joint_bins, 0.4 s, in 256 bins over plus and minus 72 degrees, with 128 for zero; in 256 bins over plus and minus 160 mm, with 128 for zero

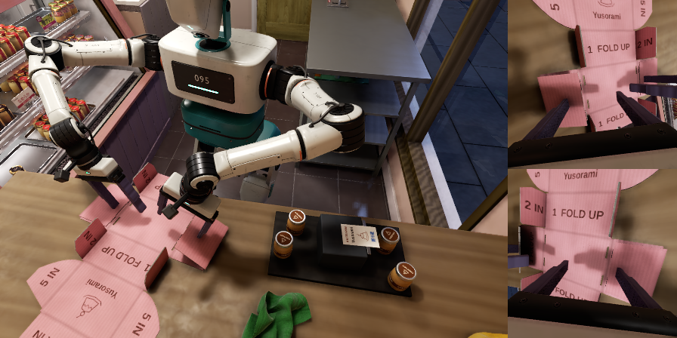R joints 107 39 -114 99 -65 58 50, 472 -98 41, 0 36 -93, 2 -93 -36, 112. L joints 111 40 -113 100 -62 61 52, 471 97 77, 0 -37 -93, 2 -93 37, 112. Torso joints 286. Base. Camera 811 452 767, -63 -27 -73, -40 91 1

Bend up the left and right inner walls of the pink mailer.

131 129 129 128 129 131 128 224 126 125 126 128 125 124 130 224 128 128 128 128
